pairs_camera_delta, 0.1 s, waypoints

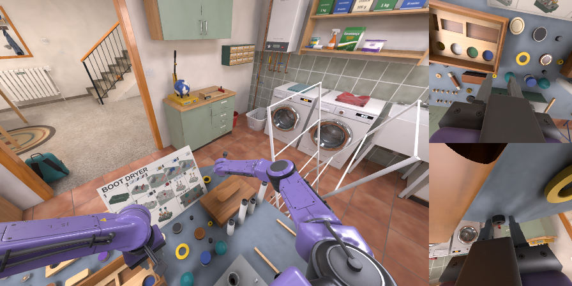R 49 180 976, 4 27 96, -100 -3 5, 36. L -192 359 467, 0 81 59, 77 -37 51, 35. Base. Camera 745, 0 -80 -59

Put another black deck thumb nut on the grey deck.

R: position x=+0 y=+0 z=+0 rotation rx=-0.1 ry=+0.3 rz=+0.7 | L: position x=+0 y=+1 z=-1 rotation rx=+0.1 ry=+0.1 rz=-0.2 | base forward=+0 left=+0 turn_left=+0.0
